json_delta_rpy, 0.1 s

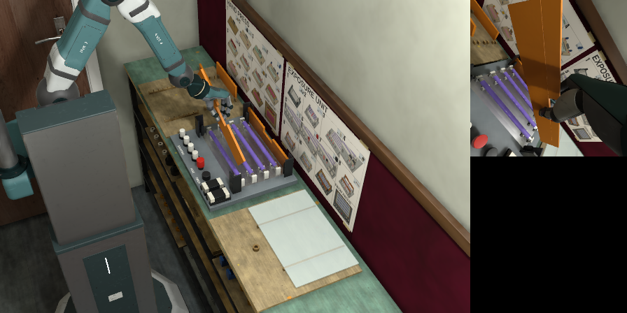R 46 -479 1064, -14 -7 -99, 14 -99 5, 3, tips 16 39 125, 24 57 125, 7 57 126. Base. Camera -1279 75 2225, 66 -31 -68, -42 -91 0

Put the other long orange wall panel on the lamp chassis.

{"arm": {"position": {"x": -13.3, "y": 1.5, "z": 0.1}, "rotation": {"roll": 0.4, "pitch": -0.7, "yaw": -2.6}, "grip": 0.01}}
